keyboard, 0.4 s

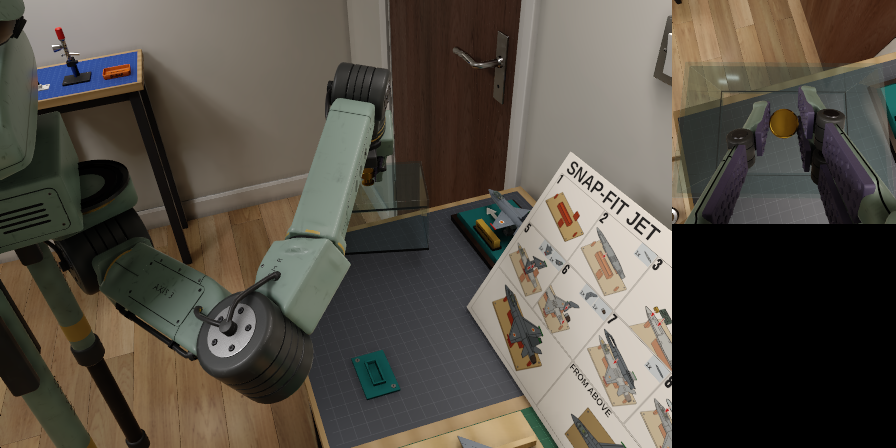R 4 525 862, 0 82 57, 100 0 -1, 23. Base. Camera 715, -6 60 80, 100 9 0

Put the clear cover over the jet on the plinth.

> d73 r37 w18 e21 x10
